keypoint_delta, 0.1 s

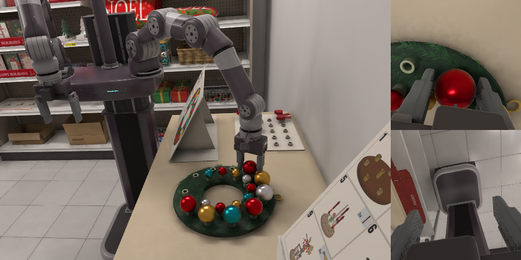R -458 355 830, 0 100 0, -100 0 9, 94. L 137 565 782, -1 100 1, 85 1 -53, 57. Base. Camera 616, -4 46 89, 100 8 0

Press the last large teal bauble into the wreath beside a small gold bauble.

R500500500500500500500500500 L500496500
